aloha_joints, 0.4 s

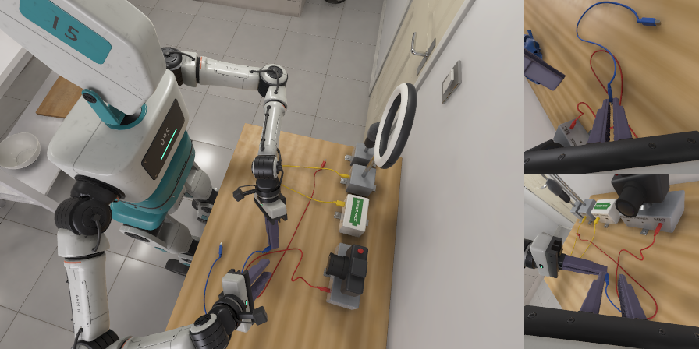R joints 30 58 -17 109 98 -78 17, 466 -212 995, 24 68 -69, 33 -72 -60, 27. L joints 80 17 -88 99 69 -56 -54, 467 -120 928, 23 -53 -82, -58 60 -55, 7. Torso joints 371. Base. Camera 514 -341 1827, -14 43 -89, 96 27 -2
[1.394, 0.292, -1.545, 1.730, 1.210, -0.982, -0.936, 0.05, 0.525, 1.014, -0.291, 1.909, 1.717, -1.365, 0.292, 0.21, 0.371, 0.000, 0.000, 0.000]

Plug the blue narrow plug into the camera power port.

[1.296, 0.364, -1.456, 1.525, 1.568, -0.818, -1.722, 0.00, 0.485, 0.874, -0.365, 1.819, 1.688, -1.289, 0.257, 0.21, 0.371, 0.000, 0.000, 0.000]
